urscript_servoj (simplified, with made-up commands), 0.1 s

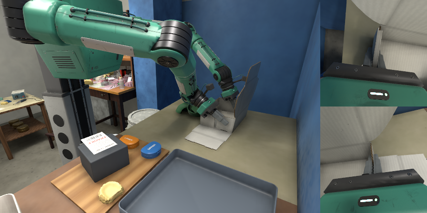R joints 80 -9 -126 79 -147 86 -49, 629 77 50, 81 -26 -53, -31 -95 -1, 2. L joints 86 44 -123 86 68 -29 38, 696 294 24, 45 -17 -88, -36 -93 0, 9. Torso joints 696. Base. Camera 578 -649 396, -30 88 -37, 95 31 -3
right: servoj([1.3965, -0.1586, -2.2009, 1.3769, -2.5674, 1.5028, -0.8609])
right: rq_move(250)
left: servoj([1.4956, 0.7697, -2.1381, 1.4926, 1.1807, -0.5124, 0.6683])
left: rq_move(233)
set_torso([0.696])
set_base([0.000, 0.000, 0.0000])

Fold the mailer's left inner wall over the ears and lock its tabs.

right: servoj([1.3846, -0.1689, -2.2141, 1.3578, -2.5780, 1.5043, -0.8567])
right: rq_move(246)
left: servoj([1.4567, 0.7466, -2.1402, 1.4474, 1.1902, -0.4862, 0.6544])
left: rq_move(239)
set_torso([0.694])
set_base([0.000, 0.000, -0.0004])
